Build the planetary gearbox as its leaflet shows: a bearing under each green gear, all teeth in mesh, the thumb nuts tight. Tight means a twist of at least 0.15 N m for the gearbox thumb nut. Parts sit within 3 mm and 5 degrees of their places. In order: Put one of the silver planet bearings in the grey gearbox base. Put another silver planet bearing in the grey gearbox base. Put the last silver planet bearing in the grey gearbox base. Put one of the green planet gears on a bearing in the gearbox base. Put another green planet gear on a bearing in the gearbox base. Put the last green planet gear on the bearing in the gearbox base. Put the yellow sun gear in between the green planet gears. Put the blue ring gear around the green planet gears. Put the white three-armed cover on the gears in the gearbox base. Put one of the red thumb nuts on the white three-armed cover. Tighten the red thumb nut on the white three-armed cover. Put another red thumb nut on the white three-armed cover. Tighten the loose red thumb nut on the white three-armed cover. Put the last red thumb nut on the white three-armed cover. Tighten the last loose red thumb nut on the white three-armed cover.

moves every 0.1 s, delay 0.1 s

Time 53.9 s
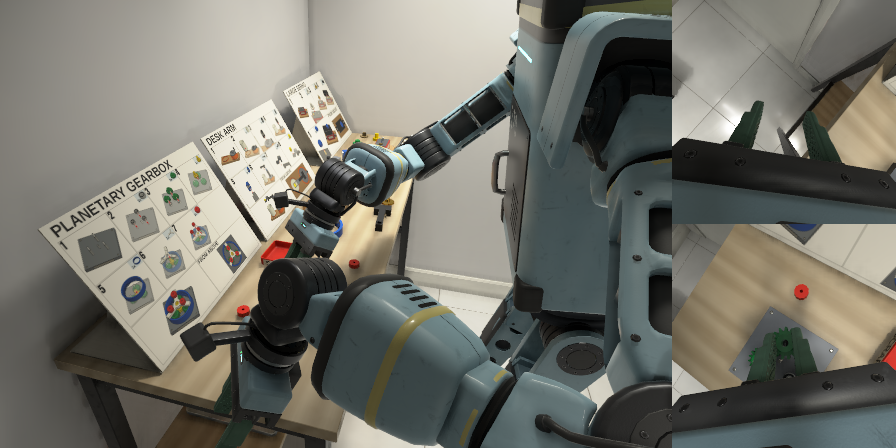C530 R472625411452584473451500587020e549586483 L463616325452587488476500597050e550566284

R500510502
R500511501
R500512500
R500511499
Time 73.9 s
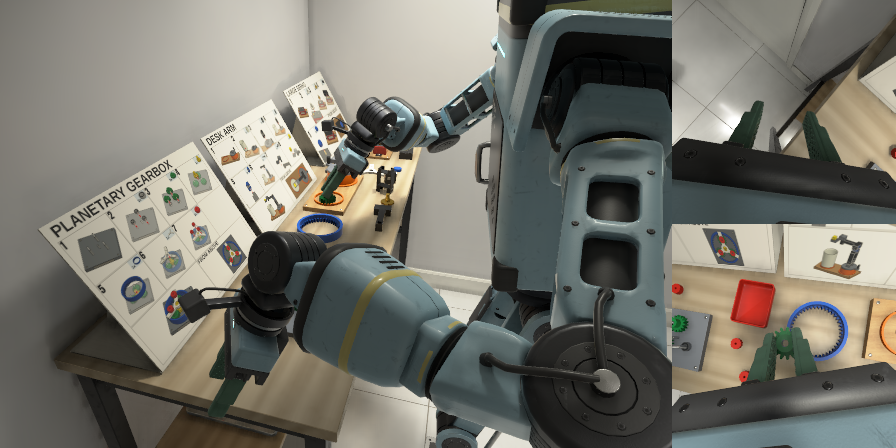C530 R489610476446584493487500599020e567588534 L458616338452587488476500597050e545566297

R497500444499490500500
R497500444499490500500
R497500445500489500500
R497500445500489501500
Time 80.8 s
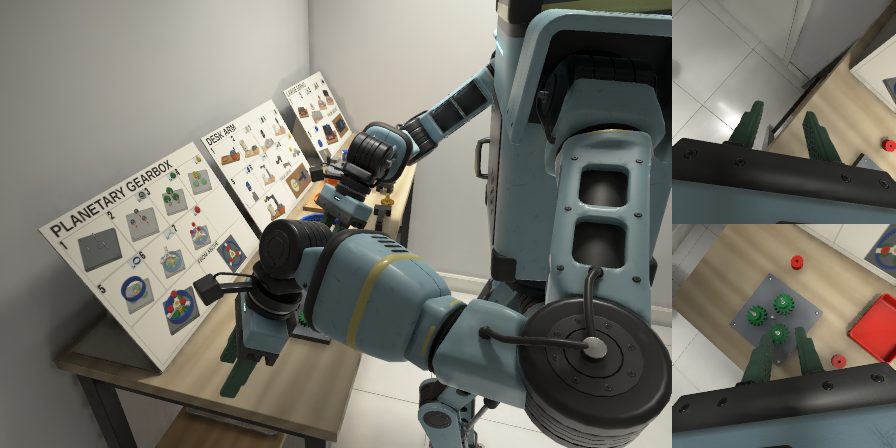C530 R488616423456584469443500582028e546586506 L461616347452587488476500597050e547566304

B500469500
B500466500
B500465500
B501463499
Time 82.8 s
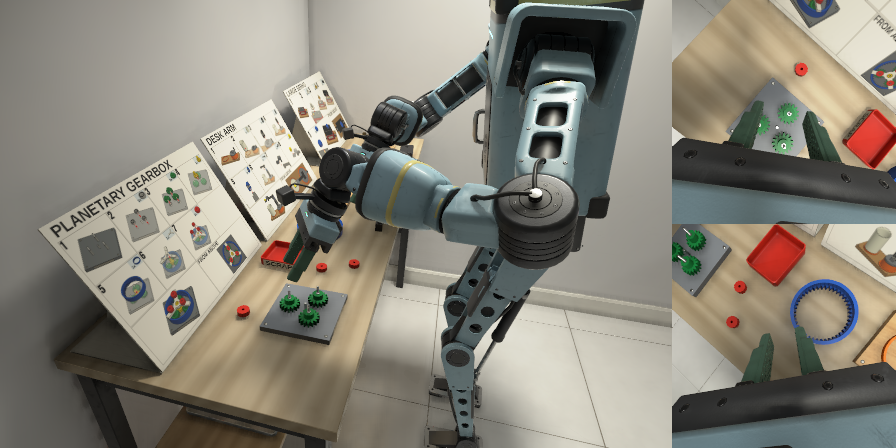C530 R503616483455584469443500582028e562586567 L475615407452587488476500597050e562566365

hold
hold
hold
R502500510500502500500
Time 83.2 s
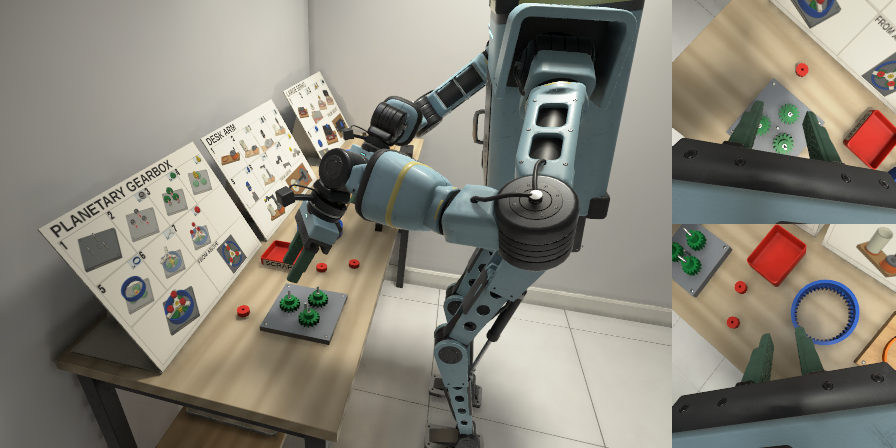C530 R503616483456584469443500582028e562586567 L475616407452587488476500597050e562566365

R503501520500505500500
R505502534500508500500
R507502545500510500504
R508501552500511500500
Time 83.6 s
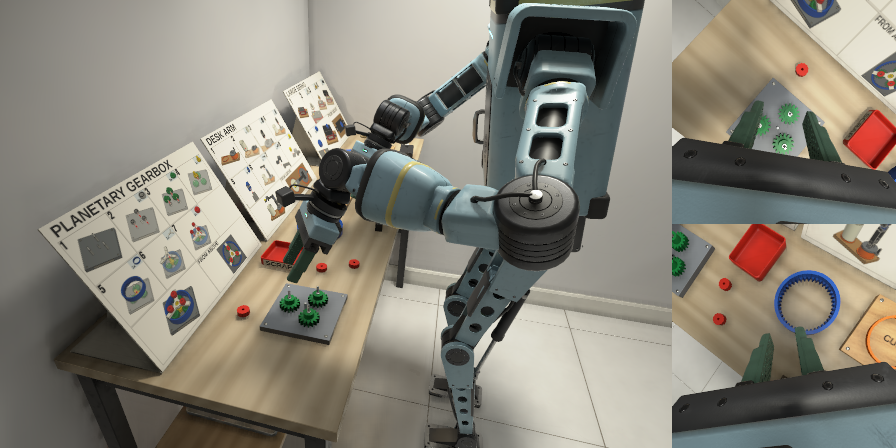C530 R505616494453584473451500587028e564587573 L475616407452587488476500597050e562566365

R509502553500512500500
R509502554500513500500
R509502554500513499500
R509502555500513499500
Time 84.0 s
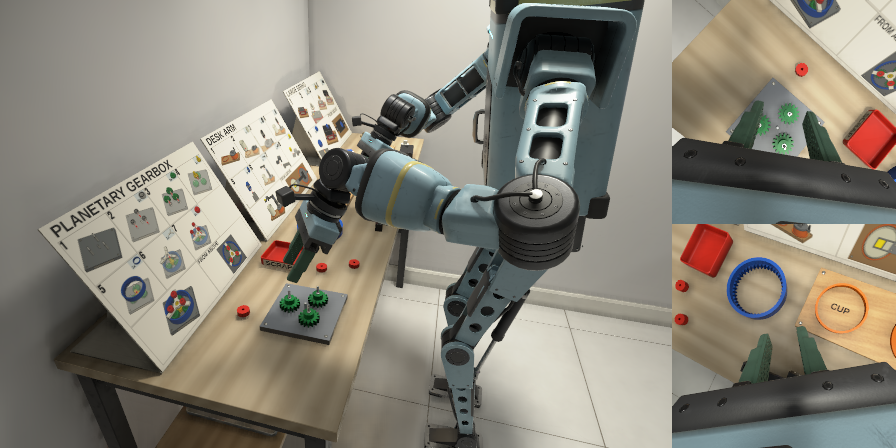C530 R508617517449584482467501594032e574589589 L475616407452587488476500597050e562566365

R509503554500512500500
R509502554501512500500
R509502554501513500500
R509502554500513500500
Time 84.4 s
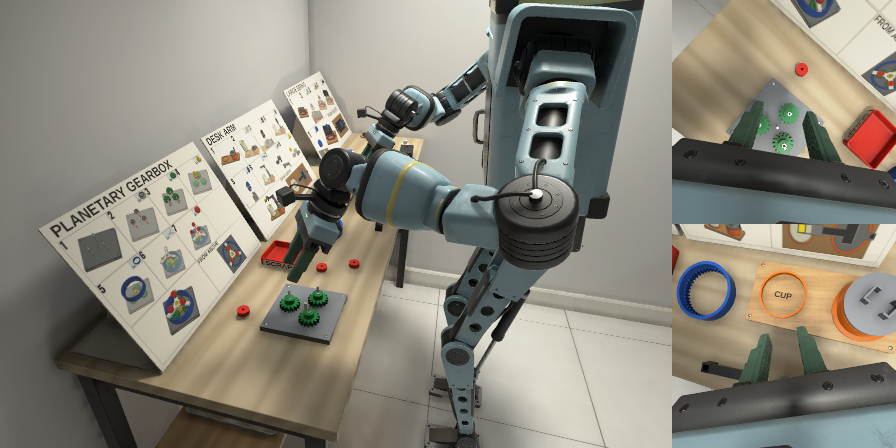C530 R512618541446584492485500599032e585588603 L475616407452587488476500597050e562566365

R509502554500512500500
R510502555500512500500
R510502555500513500505
R510502554500513499500e527481524
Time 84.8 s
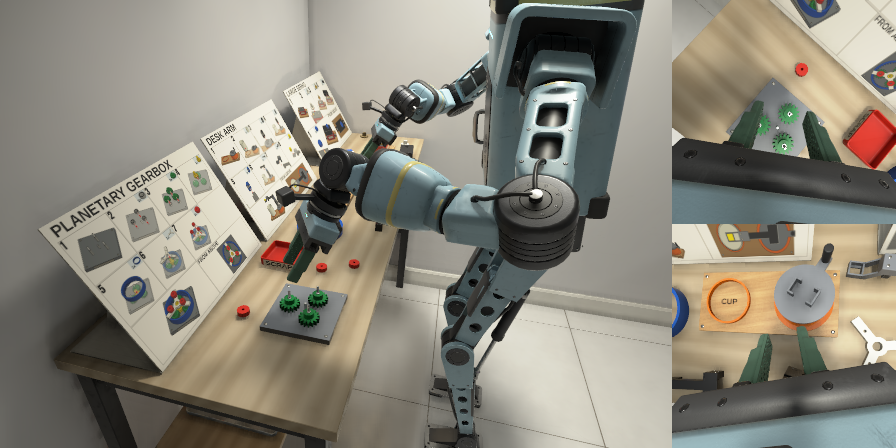C530 R516618564445584502504500600032e599583616 L475616407452587488476500597050e562566365

R509502554500512499500e525479522
R509502555501512500497e526479520
R510503555501513500500e526480518
R510502555500513500500
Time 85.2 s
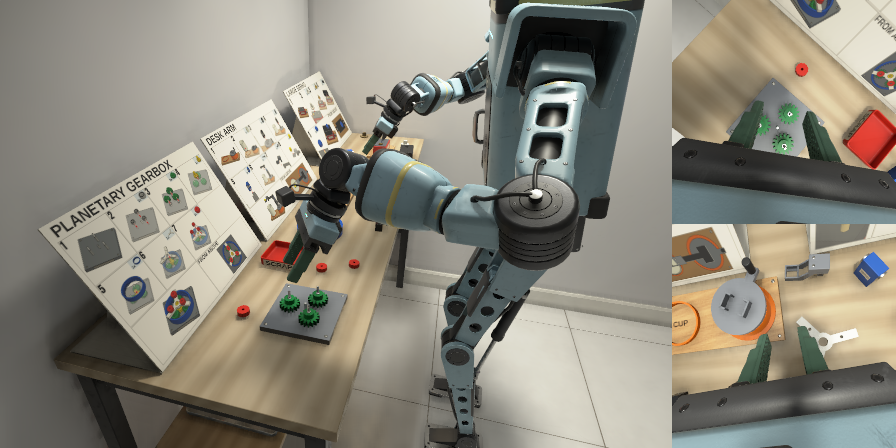C530 R520619588447584512522500598034e610575625 L475616407452587488476500597050e562566365

R511503554500513500500
R510502555500512500500
R510502554500512500500
R510501555500513500505
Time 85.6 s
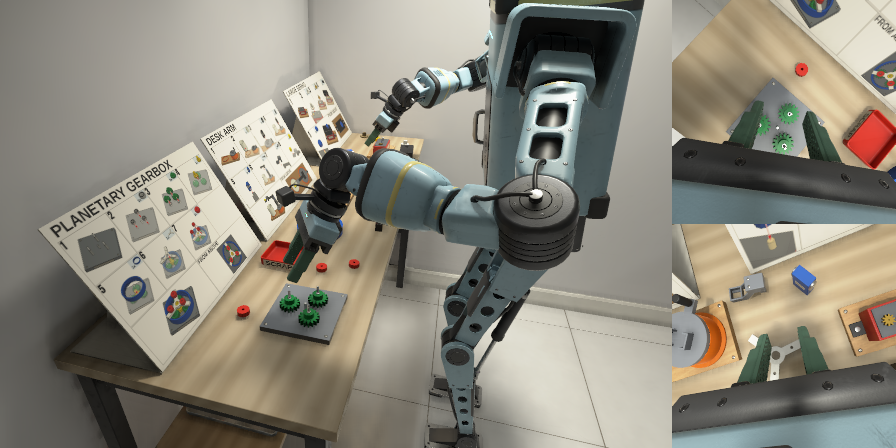C530 R524620611450584521540500592034e620566632 L475616407452587488476500597050e562566365

R511502554500513499503
R511502554501512499500
R511502555501512500500
R511502555500513500500
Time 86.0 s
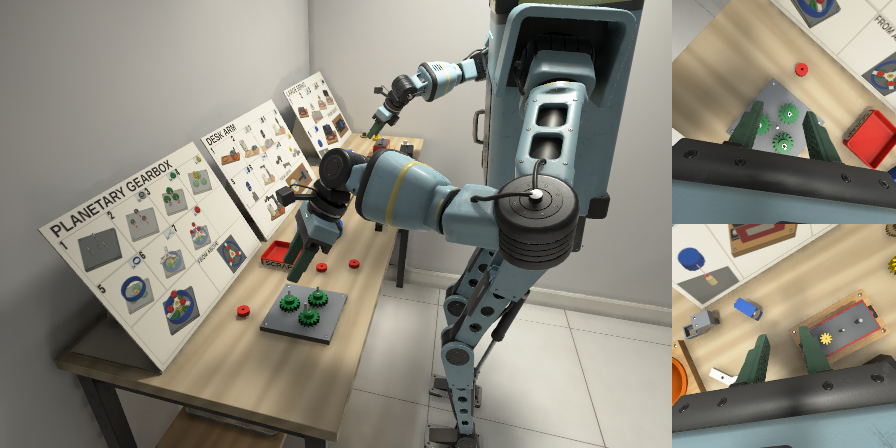C530 R529620635455584530556500583037e626558635 L475616407452587488476500597050e562566365

R511502554500513500500e504487504
R511502553500512500500
R511501554501512500505
R510501554501513500500
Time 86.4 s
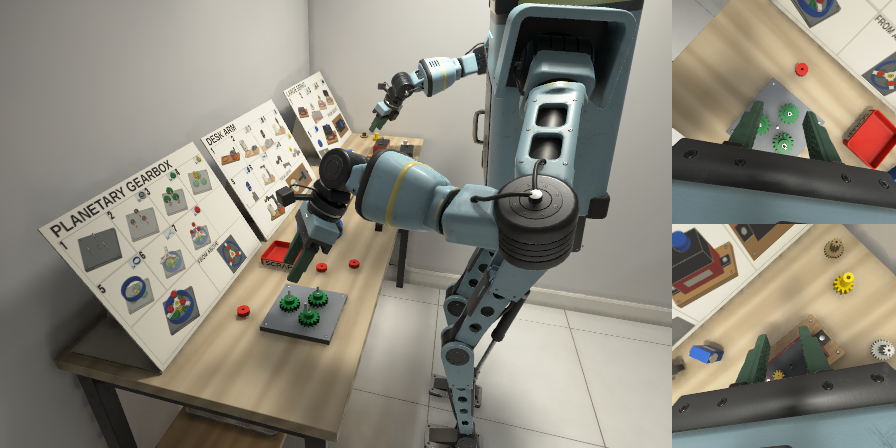C530 R533621658461584538570500571039e628553636 L475616407452587488476500597050e562566365

R510502554500513500500
R510504551500512500500
R509506545501511500500
R507509533501508500500
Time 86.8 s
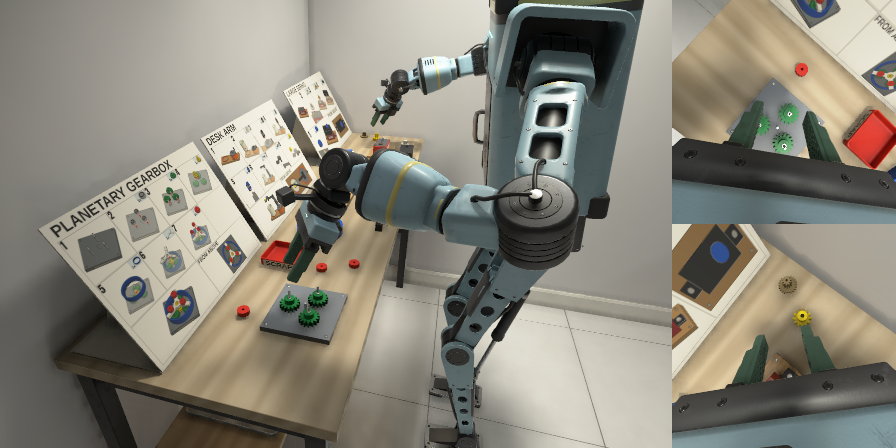C530 R538623681469584544582500557042e626554636 L475616407452587488476500597050e562566365

R504512519500506500503
R502508508
R500503502501501500495
hold
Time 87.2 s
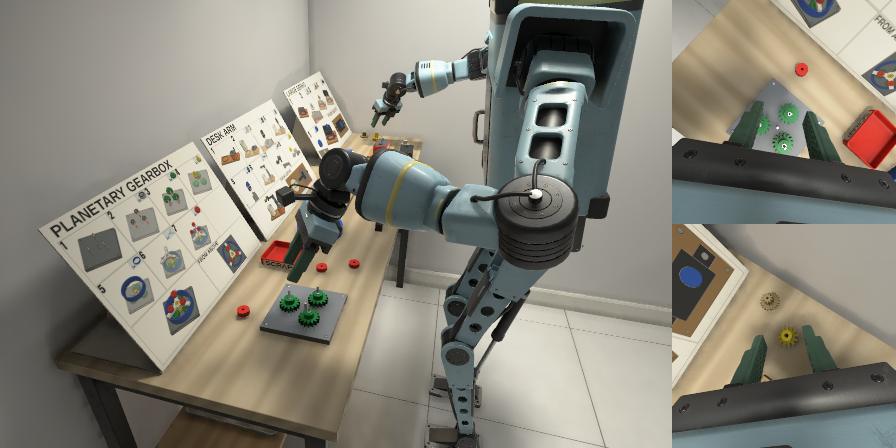C530 R539626688472584547586500551045e623558635 L475616407452587488476500597050e562566365

R500500499
hold
hold
hold
R497508503500500500490
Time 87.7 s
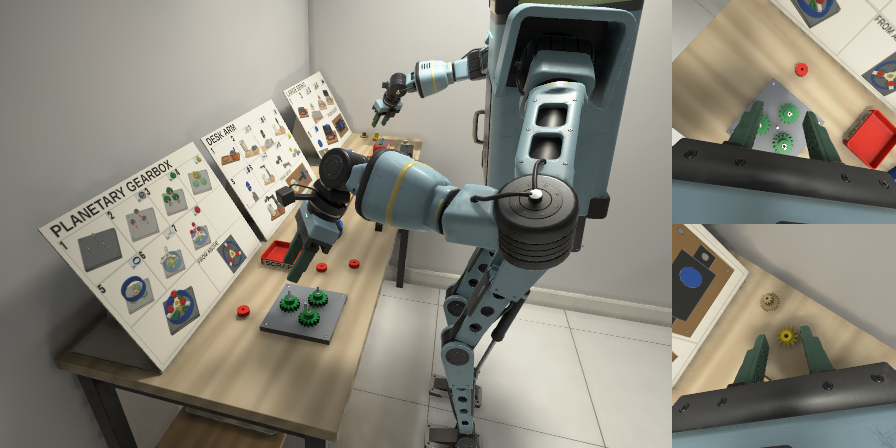C530 R539626688473584547586500551040e623558635 L475616407452587488476500597050e562566365

R495516506499500500485
R496520506
R498517505
R499515502
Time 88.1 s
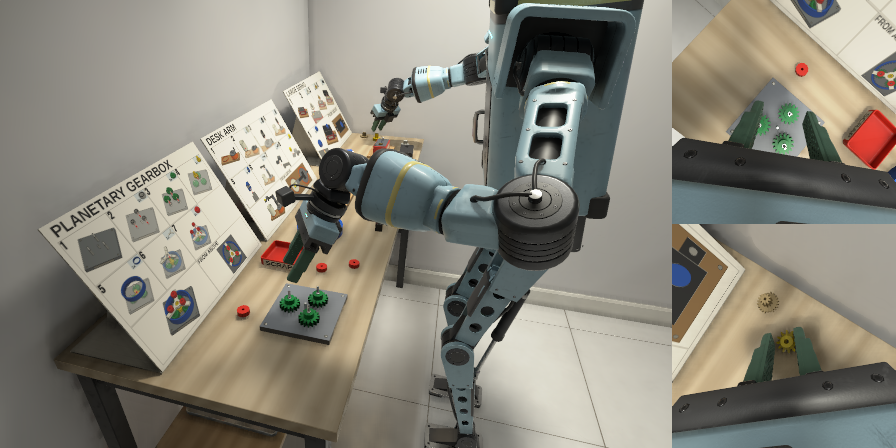C530 R538633690473584546586500550025e619562633 L475616407452587488476500597050e562566365

R499513500
R500508500
hold
hold
